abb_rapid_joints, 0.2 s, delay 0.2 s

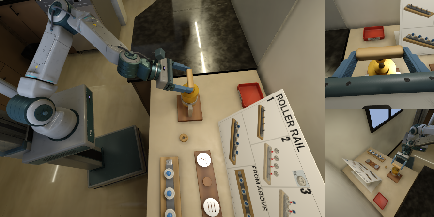R joints -57 69 -90 121 -47 -48 -78, 665 -64 242, 85 -23 -48, -26 -97 0, 89. Torso joints 547. Camera 539 -401 706, 0 47 -88, 95 -26 -14
MoveAbsJ [-57.2,69.4,-90.1,121.4,-46.9,-47.8,-78.0], vmax, fine, tool0;
g_MoveTo 88.9;
Set_torso [546.7];

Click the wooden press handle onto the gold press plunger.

MoveAbsJ [-57.2,69.8,-89.9,121.7,-46.3,-48.0,-78.3], vmax, fine, tool0;
g_MoveTo 79.1;
